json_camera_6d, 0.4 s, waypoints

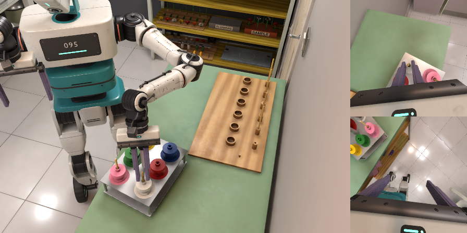R -483 -58 1093, 1 70 72, -98 16 -14, 128. L -104 193 1069, 5 93 37, -99 9 -7, 20. Base. Camera 1055, -1 -70 -72
{"right": {"position": [-0.483, -0.058, 1.093], "rotation": [0.215, 0.699, -0.682, -0.977, 0.159, -0.144], "gripper": 0.128}, "left": {"position": [-0.104, 0.193, 1.069], "rotation": [0.094, 0.366, -0.926, -0.994, 0.085, -0.067], "gripper": 0.020}, "base": [0.000, 0.000, 0.000]}

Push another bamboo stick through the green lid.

{"right": {"position": [-0.484, -0.058, 1.093], "rotation": [0.215, 0.699, -0.683, -0.977, 0.159, -0.144], "gripper": 0.128}, "left": {"position": [-0.090, 0.144, 1.043], "rotation": [0.093, 0.363, -0.927, -0.994, 0.083, -0.068], "gripper": 0.025}, "base": [0.000, 0.000, 0.000]}
